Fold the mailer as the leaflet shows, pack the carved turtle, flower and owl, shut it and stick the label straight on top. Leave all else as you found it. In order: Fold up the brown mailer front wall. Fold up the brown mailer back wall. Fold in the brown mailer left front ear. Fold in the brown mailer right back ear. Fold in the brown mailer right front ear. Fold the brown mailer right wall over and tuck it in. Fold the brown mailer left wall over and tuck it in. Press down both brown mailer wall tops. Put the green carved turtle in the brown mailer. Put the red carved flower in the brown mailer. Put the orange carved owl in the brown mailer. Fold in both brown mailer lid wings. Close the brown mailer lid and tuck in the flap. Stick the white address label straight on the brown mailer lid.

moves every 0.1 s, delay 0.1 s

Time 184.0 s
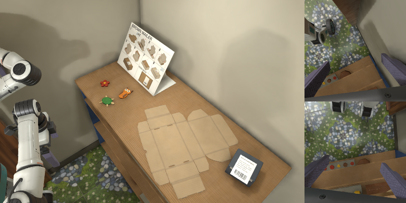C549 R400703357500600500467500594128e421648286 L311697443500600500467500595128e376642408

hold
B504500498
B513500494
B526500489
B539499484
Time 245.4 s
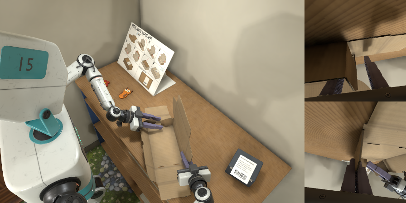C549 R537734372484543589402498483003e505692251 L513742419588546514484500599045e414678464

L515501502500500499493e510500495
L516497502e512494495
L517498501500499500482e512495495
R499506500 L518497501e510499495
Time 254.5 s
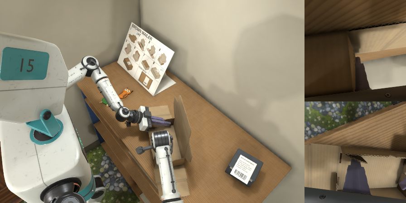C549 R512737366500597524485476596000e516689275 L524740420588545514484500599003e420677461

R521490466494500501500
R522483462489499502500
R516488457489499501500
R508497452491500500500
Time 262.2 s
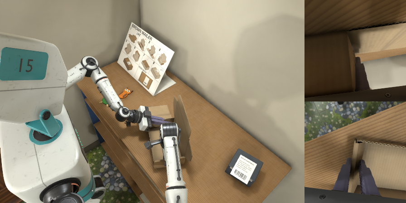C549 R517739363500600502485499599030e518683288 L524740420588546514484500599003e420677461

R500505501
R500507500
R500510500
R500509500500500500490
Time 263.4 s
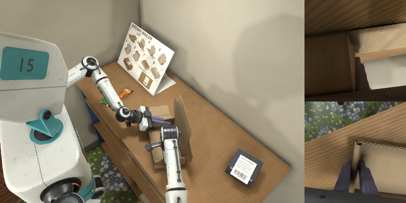C549 R517743361500600501484499599016e518685286 L524740420588546514484500599003e420677461

hold
R499501501499500500496
hold
R499501502
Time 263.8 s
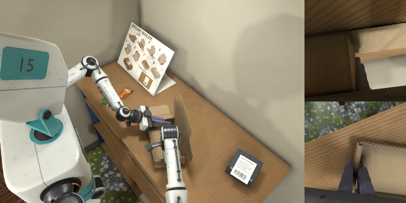C549 R517743361500600500484500599009e518685286 L524740420588545514484500599003e419677461

hold
hold
R499507502
R500513502
R500518501
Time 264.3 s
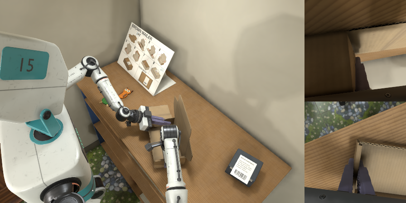C549 R517743361500600500484500599009e518685287 L524740420588545514484500599003e420677461

R500522501500501500497
R500522501500501500504
hold
hold
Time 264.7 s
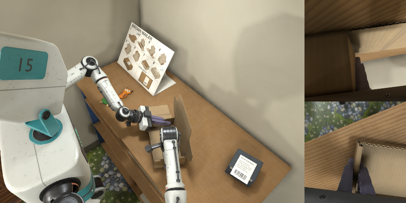C549 R517746361501600500484500599010e518686286 L524740420588545514484500599003e420677461

hold
hold
hold
hold
L501501498500500500532
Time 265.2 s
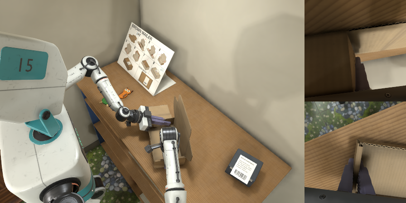C549 R517746361501600500485500599009e518686286 L524740420588545514484500599003e420677461

hold
hold
hold
hold
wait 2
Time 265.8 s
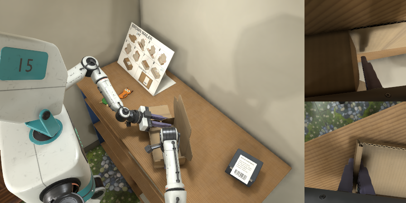C549 R517746361501600500485500599009e518686286 L524740420588545514484500599035e420677461

hold
R499508500 L498493501499500504500
R499503501 L494479502498500511500e501461503
R499500501 L491468503498500517500
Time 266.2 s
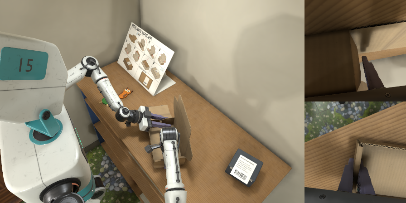C549 R517746361501600500485500599009e518686286 L523738420586549514484500599035e420670461

L488465502498500519500
L486471507498500519494
L486482515497500519500
L486491524497500519488
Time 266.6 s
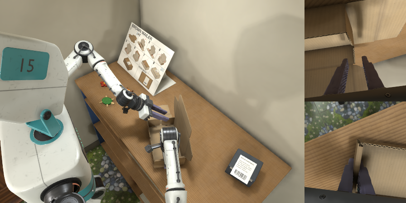C549 R517746361500600500485500599009e518686286 L517724422570571512484499599035e417648460

L486495528497500518500
L486500529497500518495
L487505529497500518500
L488511529498500519494e506500497
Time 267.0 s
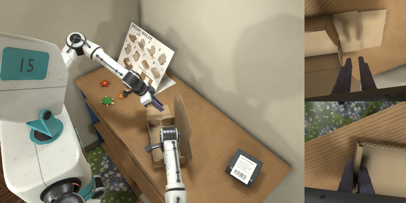C549 R517746361500600500485500599009e518686286 L511723434549587508484500599018e414643460

L488515529498500519500
L489517529498500518496
L489517529498500518500
L489518529498500518495
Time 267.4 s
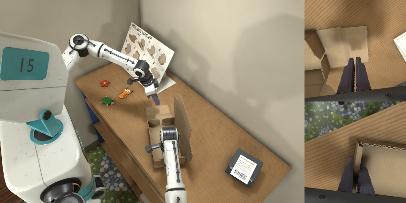C549 R517746361500600500485500599009e518686286 L506729447523597504484500599005e420647458

L490520529498500517500
L492525525498500513500
L495530517499500507500e514516493
L497525510e508510497
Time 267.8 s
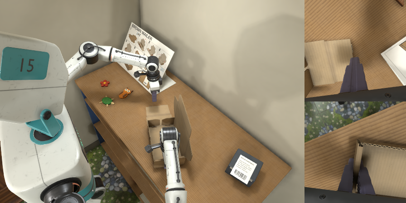C549 R517746361500600500485500599009e518686286 L502739458501600499484501599000e429655455

L499512504501500500500e502506500
hold
hold
hold
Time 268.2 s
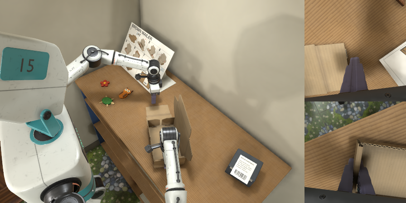C549 R517746361500600500485500599009e518686286 L502744460500600500484500599000e429657455

hold
hold
L500499501
hold
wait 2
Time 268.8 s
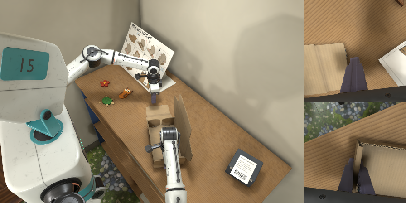C549 R517746361500600500485500599009e518686286 L502743460500600500484500599000e429656455

R500500499501500501500 L500503499
R500500499503500501500 L501506499500501500500
R500500500503500501500 L502508499
R500500500504500501500 L502507500
R500500500504500501500 L501504500
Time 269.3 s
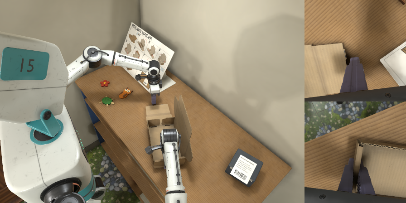C549 R517746361499600504485496599009e517687283 L502746459500600500485500599000e430658454

R500500500503500500500 L501501499
R500500500502500500500 L501500495
L501501491
L501500489
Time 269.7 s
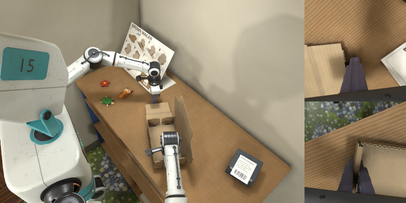C549 R517746361499600508485492599009e517687281 L502746458500600500485500599000e430658454

L501499489499500500500
R500500501499500500500 L502493491494500500500
R500500502498500500500 L502487489488501499500
R499500503497500500500 L502483487484501498500
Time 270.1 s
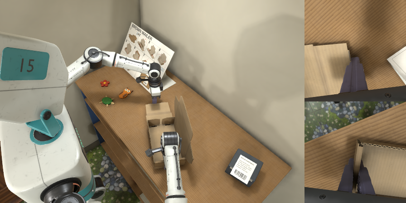C549 R517746360499600506485494599009e517687283 L503744455501600495485505599000e430659455

R499500503498500500500 L502479484482500498500
R499500503498500500500 L502476480481500498500
R500500502498500500500 L502474477482501498500e496501502
L503471476486500498500e498494501
